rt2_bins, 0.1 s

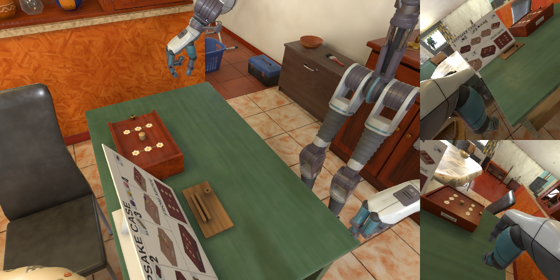R 587 -460 200, 0 -3 -100, 96 -29 1, 16, tips 21 32 153, 23 84 155, 9 54 93. L 552 328 106, 0 0 -100, -94 35 0, 33, tips 21 -21 153, 22 -95 154, 9 -54 93. Base. Camera 1061 368 695, -44 -60 -67, -81 59 0

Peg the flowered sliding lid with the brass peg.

0 126 128 128 129 128 129 219 128 128 128 128 128 128 128 128 128 128 128 128 128 128 128 185 128 128 128 128 128 128 128 128 128 128 128 128
